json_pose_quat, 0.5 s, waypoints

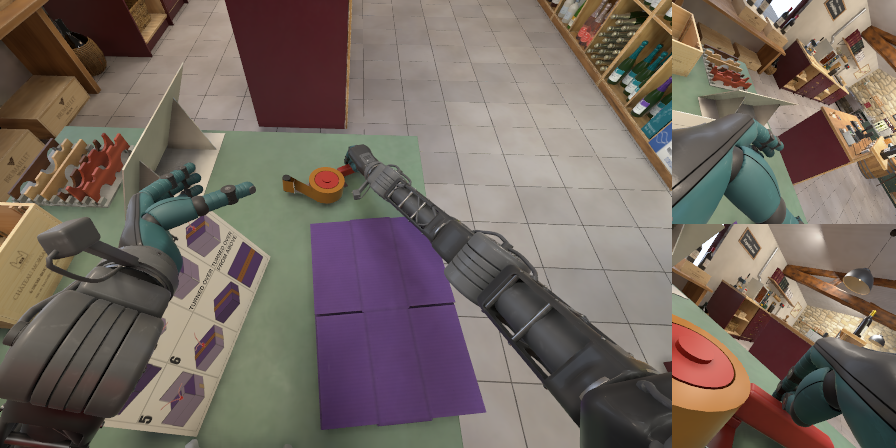R 813 -355 41, 53 -1 -85, 85 -3 53, 0, tips 14 60 116, 23 61 128, 4 64 125, -13 61 121. L 515 6 462, 48 -85 -22, -79 -53 30, 96, tips 15 12 123, 21 -106 124, 4 -106 125, -13 -107 122. Base. Head -25 58. Camera 225 -30 754, 48 -22 -85, -42 -91 0
{"right": {"position": [0.813, -0.355, 0.041], "rotation": [0.195, 0.691, 0.668, 0.195], "gripper": 0.000, "thumb": [0.014, 0.060, 0.116], "index": [0.023, 0.061, 0.128], "middle": [0.004, 0.064, 0.125], "ring": [-0.013, 0.061, 0.121]}, "left": {"position": [0.515, 0.006, 0.462], "rotation": [0.396, 0.728, -0.280, 0.485], "gripper": 0.096, "thumb": [0.015, 0.012, 0.123], "index": [0.021, -0.106, 0.124], "middle": [0.004, -0.106, 0.125], "ring": [-0.013, -0.107, 0.122]}, "base": [0.000, 0.000, 0.000], "head": [-0.437, 1.014]}

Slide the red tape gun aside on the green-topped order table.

{"right": {"position": [0.765, -0.409, 0.023], "rotation": [0.197, 0.725, 0.637, 0.173], "gripper": 0.001, "thumb": [0.016, 0.057, 0.118], "index": [0.020, 0.039, 0.120], "middle": [0.004, 0.059, 0.123], "ring": [-0.013, 0.059, 0.121]}, "left": {"position": [0.511, 0.006, 0.461], "rotation": [0.398, 0.728, -0.283, 0.482]}}
